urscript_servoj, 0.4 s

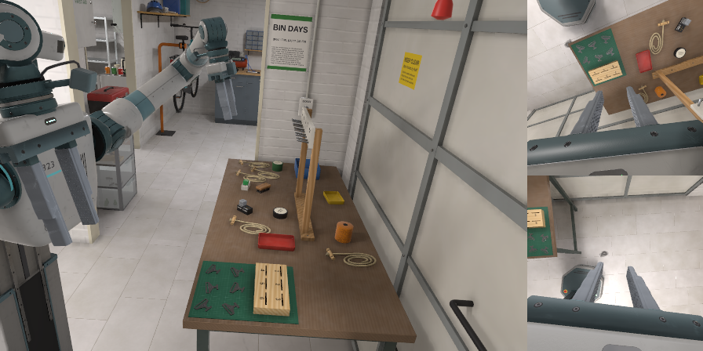R joints 133 63 -85 119 -62 109 -118, 435 -349 609, 24 0 -97, 0 -100 0, 48. L joints -30 112 74 117 117 -106 50, 436 391 612, 25 0 -97, 0 100 0, 48. Torso joints 827. Base. Camera 776 -736 899, -17 91 -39, 97 22 8
servoj([2.3230, 1.0995, -1.4822, 2.0843, -1.0870, 1.9102, -2.0613]) # right
rq_move(159) # right
servoj([-0.5300, 1.9632, 1.2966, 2.0347, 2.0412, -1.8460, 0.8807]) # left
rq_move(159) # left
set_torso([0.827])
set_base([0.000, 0.000, 0.0000])

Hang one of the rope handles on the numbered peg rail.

servoj([2.3236, 1.0988, -1.4821, 2.0841, -1.0868, 1.9111, -2.0611]) # right
servoj([-0.5296, 1.9633, 1.2968, 2.0339, 2.0420, -1.8464, 0.8806]) # left
set_base([0.000, 0.064, 0.0194])
